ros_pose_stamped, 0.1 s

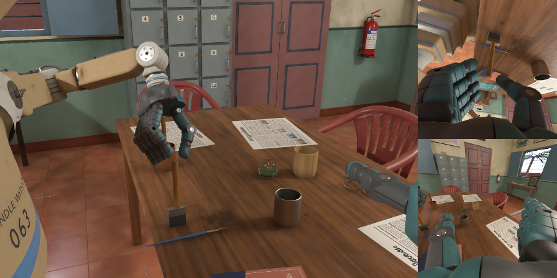R 688 -198 352, 52 85 -7, 85 -52 5, 156, tips 0 -96 181, 43 93 184, 14 93 184, -14 93 184, -43 93 184. L 421 322 224, 3 -56 -83, 96 26 -14, 40, tips 0 34 180, 43 -31 183, 14 -31 183, -14 -31 183, -43 -31 183. Camera 231 -554 601, 30 88 -36, 95 -32 -1
right_pose: {position: {x: 0.6877, y: -0.1984, z: 0.3521}, orientation: {x: -0.630, y: -0.373, z: -0.603, w: 0.317}}
right_gripper: {position: 0.1564}
right_thumb: {thumb_x: 0.0000, thumb_y: -0.0958, thumb_z: 0.1806}
right_index: {index_x: 0.0427, index_y: 0.0929, index_z: 0.1837}
right_middle: {middle_x: 0.0142, middle_y: 0.0929, middle_z: 0.1837}
right_ring: {ring_x: -0.0142, ring_y: 0.0929, ring_z: 0.1837}
right_little: {little_x: -0.0427, little_y: 0.0929, little_z: 0.1837}
left_pose: {position: {x: 0.4212, y: 0.3217, z: 0.2236}, orientation: {x: 0.566, y: 0.770, z: -0.228, w: 0.188}}
left_gripper: {position: 0.0397}
left_thumb: {thumb_x: 0.0000, thumb_y: 0.0345, thumb_z: 0.1804}
left_index: {index_x: 0.0427, index_y: -0.0311, index_z: 0.1832}
left_middle: {middle_x: 0.0142, middle_y: -0.0311, middle_z: 0.1832}
left_ring: {ring_x: -0.0142, ring_y: -0.0311, ring_z: 0.1832}
left_little: {little_x: -0.0427, little_y: -0.0311, little_z: 0.1832}

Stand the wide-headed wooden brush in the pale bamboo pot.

right_pose: {position: {x: 0.6877, y: -0.1982, z: 0.3519}, orientation: {x: -0.630, y: -0.373, z: -0.603, w: 0.317}}
left_pose: {position: {x: 0.4214, y: 0.3113, z: 0.1941}, orientation: {x: 0.566, y: 0.771, z: -0.227, w: 0.186}}
left_thumb: {thumb_x: 0.0000, thumb_y: 0.0343, thumb_z: 0.1802}
left_index: {index_x: 0.0427, index_y: -0.0309, index_z: 0.1836}
left_middle: {middle_x: 0.0142, middle_y: -0.0309, middle_z: 0.1836}
left_ring: {ring_x: -0.0142, ring_y: -0.0309, ring_z: 0.1836}
left_little: {little_x: -0.0427, little_y: -0.0309, little_z: 0.1836}
